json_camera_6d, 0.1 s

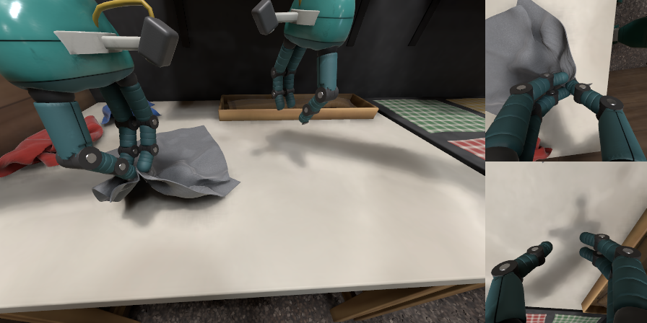R 90 -94 278, 0 70 71, -39 -66 64, 37, tips 0 -27 146, 12 26 147, -12 26 147. L -132 3 191, -1 80 60, -12 59 -80, 0, tips 0 8 145, 12 -5 145, -12 -1 146. Base. Head -3 40. Camera 223, 0 -77 -64
{"right": {"position": [0.090, -0.094, 0.278], "rotation": [-0.921, 0.277, -0.275, -0.390, -0.657, 0.645], "gripper": 0.037, "thumb": [0.000, -0.027, 0.146], "index": [0.012, 0.026, 0.147], "middle": [-0.012, 0.026, 0.147]}, "left": {"position": [-0.132, 0.003, 0.191], "rotation": [0.993, 0.074, -0.091, -0.117, 0.592, -0.798], "gripper": 0.000, "thumb": [0.000, 0.008, 0.145], "index": [0.012, -0.005, 0.145], "middle": [-0.012, -0.001, 0.146]}, "base": [0.000, 0.000, 0.000], "head": [-0.051, 0.698]}

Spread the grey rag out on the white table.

{"right": {"position": [0.086, -0.090, 0.277], "rotation": [-0.884, 0.327, -0.335, -0.468, -0.627, 0.623], "gripper": 0.040, "thumb": [0.000, -0.029, 0.146], "index": [0.012, 0.028, 0.147], "middle": [-0.012, 0.028, 0.147]}, "left": {"position": [-0.133, 0.006, 0.192], "rotation": [0.988, 0.098, -0.118, -0.153, 0.589, -0.794], "gripper": 0.000, "thumb": [0.000, -0.016, 0.131], "index": [0.012, 0.011, 0.137], "middle": [-0.012, 0.019, 0.135]}, "base": [0.000, 0.000, 0.000], "head": [-0.049, 0.695]}
